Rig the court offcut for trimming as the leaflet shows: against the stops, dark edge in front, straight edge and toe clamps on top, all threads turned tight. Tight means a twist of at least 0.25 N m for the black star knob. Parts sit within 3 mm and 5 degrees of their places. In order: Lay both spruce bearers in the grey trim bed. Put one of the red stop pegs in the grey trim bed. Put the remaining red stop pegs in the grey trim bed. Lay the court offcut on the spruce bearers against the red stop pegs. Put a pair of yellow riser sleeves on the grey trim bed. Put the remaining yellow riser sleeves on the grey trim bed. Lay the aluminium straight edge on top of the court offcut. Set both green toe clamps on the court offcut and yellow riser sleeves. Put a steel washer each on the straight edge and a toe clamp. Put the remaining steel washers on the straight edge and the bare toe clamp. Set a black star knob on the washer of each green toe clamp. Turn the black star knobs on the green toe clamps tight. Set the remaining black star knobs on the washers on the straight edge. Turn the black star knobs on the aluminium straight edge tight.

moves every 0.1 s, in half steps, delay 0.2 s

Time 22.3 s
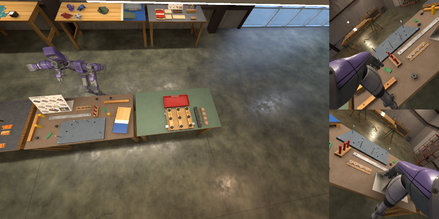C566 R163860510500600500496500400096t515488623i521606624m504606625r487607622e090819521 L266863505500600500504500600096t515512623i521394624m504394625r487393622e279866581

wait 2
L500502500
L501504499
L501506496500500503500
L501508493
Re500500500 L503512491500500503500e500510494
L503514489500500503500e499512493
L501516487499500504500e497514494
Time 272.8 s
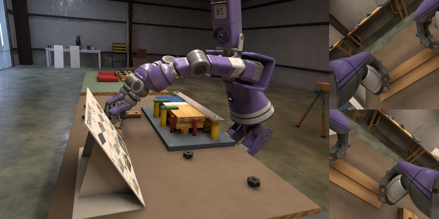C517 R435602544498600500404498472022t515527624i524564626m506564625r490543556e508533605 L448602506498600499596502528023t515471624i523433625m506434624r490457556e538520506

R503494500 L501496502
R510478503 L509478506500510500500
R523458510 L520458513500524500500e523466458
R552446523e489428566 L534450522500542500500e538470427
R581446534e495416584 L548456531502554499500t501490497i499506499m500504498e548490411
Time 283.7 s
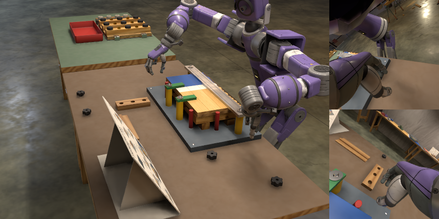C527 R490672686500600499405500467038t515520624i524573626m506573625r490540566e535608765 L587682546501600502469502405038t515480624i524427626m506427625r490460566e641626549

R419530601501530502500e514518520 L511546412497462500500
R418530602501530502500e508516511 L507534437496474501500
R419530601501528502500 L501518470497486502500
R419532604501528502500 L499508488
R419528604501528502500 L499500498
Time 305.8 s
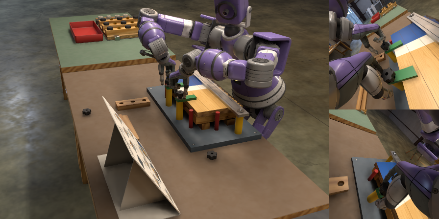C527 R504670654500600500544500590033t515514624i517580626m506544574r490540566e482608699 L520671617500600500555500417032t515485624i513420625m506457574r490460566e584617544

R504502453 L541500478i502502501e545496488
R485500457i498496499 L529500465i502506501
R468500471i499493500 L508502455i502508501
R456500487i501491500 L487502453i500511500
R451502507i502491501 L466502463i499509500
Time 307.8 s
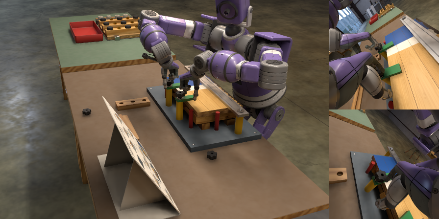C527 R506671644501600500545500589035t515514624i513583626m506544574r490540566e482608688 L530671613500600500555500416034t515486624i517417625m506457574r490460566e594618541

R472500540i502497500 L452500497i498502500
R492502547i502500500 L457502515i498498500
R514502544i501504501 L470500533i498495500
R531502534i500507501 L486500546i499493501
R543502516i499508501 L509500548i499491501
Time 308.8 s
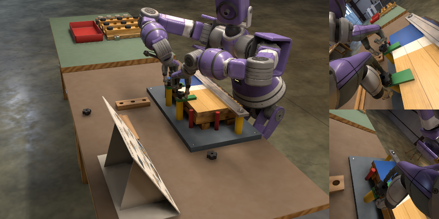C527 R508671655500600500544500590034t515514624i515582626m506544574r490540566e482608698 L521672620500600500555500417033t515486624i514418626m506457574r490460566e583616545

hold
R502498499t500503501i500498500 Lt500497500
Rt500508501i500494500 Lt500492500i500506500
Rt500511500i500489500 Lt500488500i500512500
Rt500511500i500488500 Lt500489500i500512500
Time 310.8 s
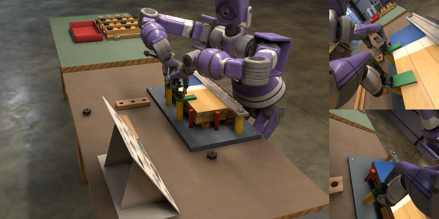C527 R508672657500600500545500589016t515525624i515567625m507544564r490541557e482608700 L519672621500600500555500417016t515475624i515431625m506456564r490458557e581616546

Lt502482496i503517496m500499499r500499499
Rr499501499 Lt502479494i503521494
R501498502500512500500 L500498500t502484496i502515496
R501498502500532500500 Lt502485496
R501498502500548500500e501504526
R501498502500554500500
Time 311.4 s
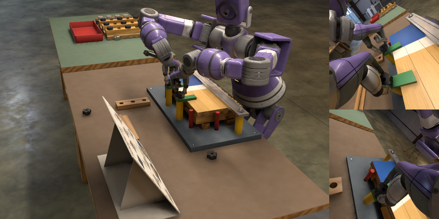C527 R508672657500600500550500587016t515525624i515567625m507545563r489543555e482609701 L519672621500600500555500417016t515475624i515431625m506455563r490457556e581616546

R501498502500554500500
R501498502500554500500e505504538
R501498502500554500500
R503498500500556500500e508500543
R502498499499556498500
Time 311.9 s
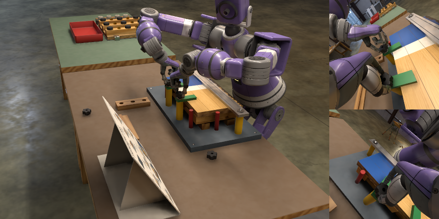C527 R508672657500600500584500555016t513525624i516567625m507545563r489543555e482610709 L519672621500600500555500417017t515475624i515431625m506455563r490457556e581616546

R502498499499554498500
R502498499500554500500t509535486
R502498499500554500500e515502546
R502498499500554500500
R502498499500556500500
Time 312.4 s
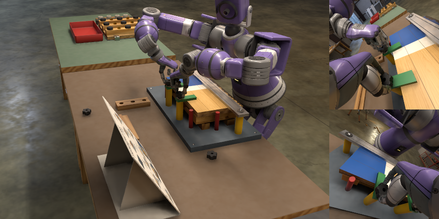C527 R508672657500600500600500509016t511525624i516567625m507545563r489543555e484612721 L519672621500600500555500417017t515475624i515431625m506455563r490457556e581616546

R502498499500544500500
R500498497498522501500t514535486
R500498497t516538485i504466485
hold
Rt517539484
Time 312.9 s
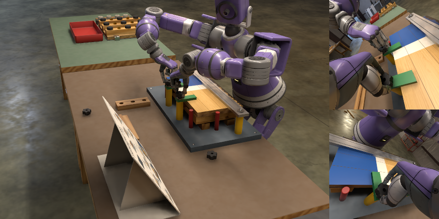C527 R508672657500600500597500476016t508525623i517567625m507545563r489543555e488613731 L519672621500600500555500417017t515475624i515431625m506455563r490457556e581616546

L502498499500512500500
L502498499500532500500
Rt518539484 L500498500500546500500
L500498500500552500500
Rt519540484i504467486 L503498500500554500500
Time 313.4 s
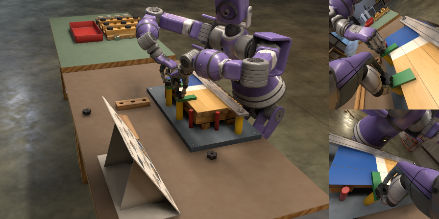C527 R508672657500600500597500476016t508525624i517567625m507545563r489543555e488613731 L519672621500600500542500409017t516475624i515431625m506455563r490457556e580618546

L503498500500554500500e467514516
L503498500500554500500
Rt519539484i505468487 L502498499500554500500
L502498499500554500500t501480495i504519495
Rt519537485i505470488 L502498499500554500500t501477493i504522493e461504525
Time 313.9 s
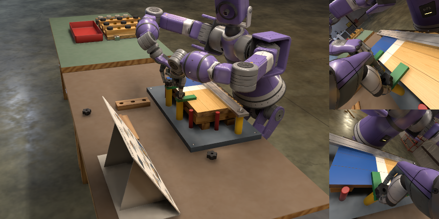C527 R508672657500600500597500476016t510525624i516567625m507545563r489543555e488613731 L519672621500600500495500400017t515475624i515431625m506455563r490457556e572623549

Rt518536486i505472490e501496502 L503498500498554501500t501481495i503519495
Rt517534487i504473490 L503498500498554501500t502477493i503522493
L502498499500554500500t503474491i503526491
Rt516533488 L502498499499554498500t503470489i504529489
Rt516532488i504474491 L503498500497542500500t504467487i505532487
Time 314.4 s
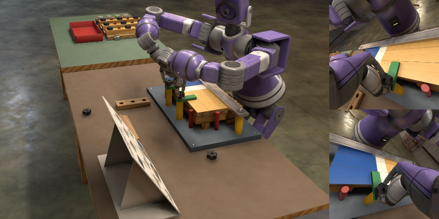C527 R508672657500600500597500477016t513525624i514567625m507545563r489543555e488612730 L519672621500600501449500414016t514475624i516432625m506455563r490457556e562625556

Ri504475492 L503498500498520501500t504465486i506533486
Rt515531489
Lt505465486
Ri504475492 L502498499
L500500500500500500500
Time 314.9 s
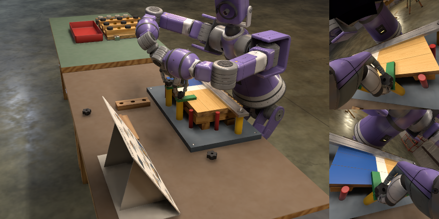C527 R508672657500600500597500477017t514525624i515568625m507545563r489543555e488612730 L519672621500600500430500429016t513475624i517432625m506455563r490457556e556626561

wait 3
Rt514530490i503476492 Lt504478493i502521493
Lt501496499i500504499
Lt500501500i500499500
Lt500501500i500499500
Lt500501500i500498500
Lt500502500i500498500
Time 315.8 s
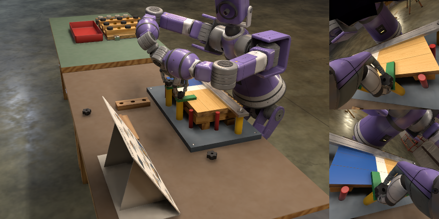C527 R508672657500600500597500477017t514524625i515567625m507545563r489543555e488612731 L519672621500600500430500429018t513476624i517431625m506455563r490457556e556626561

Lt501508500i500492500m500501503r500501503
Lt501514500i499487500m500501507r500502506
Lt501510500i499490500m500501509r500503507
Lt501505500i499496500r500501506
Lt501500500m500500505r500500504
Lr500500503
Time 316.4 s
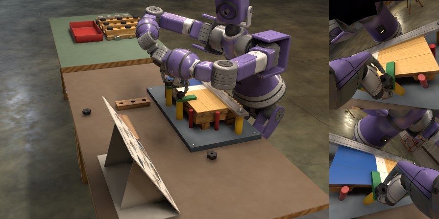C527 R508672657500600500597500477017t514524625i515567625m507545563r489543555e488612730 L519672621500600500430500429036t514488624i516418626m506457569r490459561e556626561

L501500502500488500500
L503498500500456500500
L502498499500428500500e549494458
L502498499500418500500
L500498500500418500500
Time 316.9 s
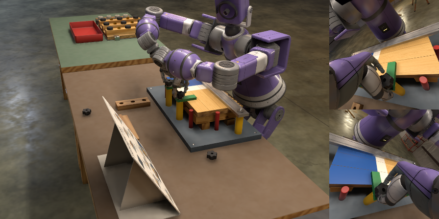C527 R508672657500600500597500477017t514525625i515568625m507545563r489543555e488612730 L520672621500600500440500420036t515488624i515418626m506457574r490460566e559626559

L500500500500418500500e562488459
L500500500500418500500
L500500500502418499500e555472471
L500498500503418500500
L500498500501416502500
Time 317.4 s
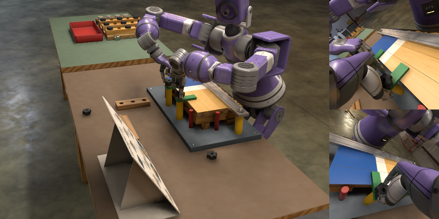C527 R508672657500600500597500477017t514524625i515567625m507545563r489543555e488613731 L520672621500600499510499401036t515488624i515418626m506457574r490460566e574623548

L500500500500418500500
L500500500502416499500
L500500500502416499500
L500498500500416500500
L498498501500428503500t500496500i500504500e470488513
